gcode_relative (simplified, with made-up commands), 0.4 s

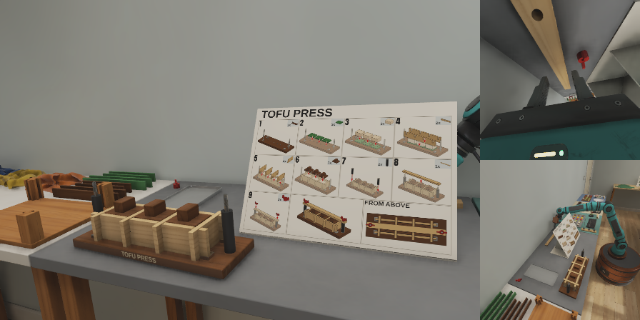R 932 230 902, 10 65 -75, -99 15 0, 45. Base. Camera -2 407 1185, 94 27 -22, 26 -96 -7

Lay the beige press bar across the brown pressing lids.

G91 G1 X0.8 Y0.7 Z-4.5
